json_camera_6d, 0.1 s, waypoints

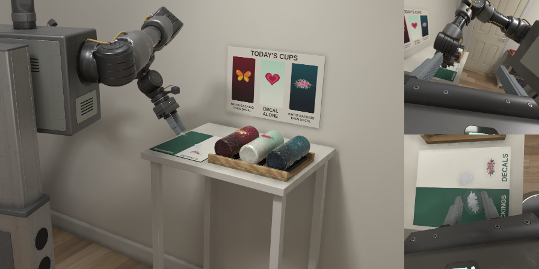R -83 -18 1920, 53 85 7, -34 29 -89, 37. L -459 -307 1877, 88 22 -42, -47 25 -85, 110. Base. Camera 640, 1 -95 -31
{"right": {"position": [-0.083, -0.018, 1.920], "rotation": [0.775, -0.450, -0.443, -0.343, 0.289, -0.894], "gripper": 0.037}, "left": {"position": [-0.459, -0.307, 1.877], "rotation": [0.081, -0.943, -0.322, -0.467, 0.249, -0.848], "gripper": 0.110}, "base": [0.000, 0.000, 0.000]}

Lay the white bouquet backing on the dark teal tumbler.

{"right": {"position": [-0.006, -0.043, 1.893], "rotation": [0.762, -0.438, -0.476, -0.386, 0.282, -0.878], "gripper": 0.035}, "left": {"position": [-0.458, -0.307, 1.877], "rotation": [0.082, -0.943, -0.323, -0.467, 0.249, -0.848], "gripper": 0.110}, "base": [-0.001, 0.000, 0.000]}
